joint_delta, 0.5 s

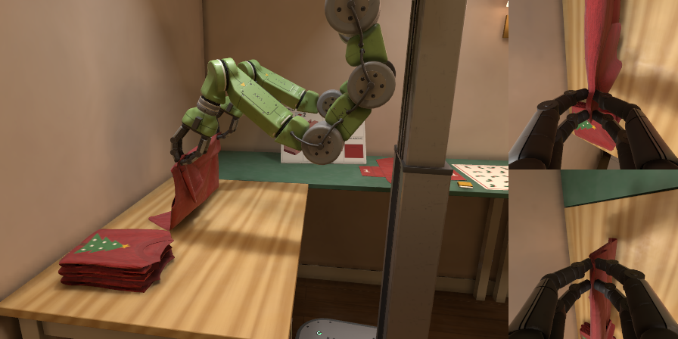R joints -2 -28 72 73 147 108 -37, 550 -171 226, 47 5 -88, -88 -9 -47, 0, tips 19 -7 146, 18 8 147, -18 7 147, -18 -10 147. L joints -3 -17 41 104 40 -125 51, 512 191 224, 46 4 -89, -88 -9 -46, 0, tips 17 3 147, 18 -13 147, -18 -13 147, -18 4 147. Torso joints 782. Base. Camera 58 1087 467, 26 -93 -27, -96 -27 -1

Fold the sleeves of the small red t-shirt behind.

R507410463577529447518500t500525485i500462475m500463474r500538475 L488419452566449583467501t501473482i500539476m500538475r500462472 B500500500
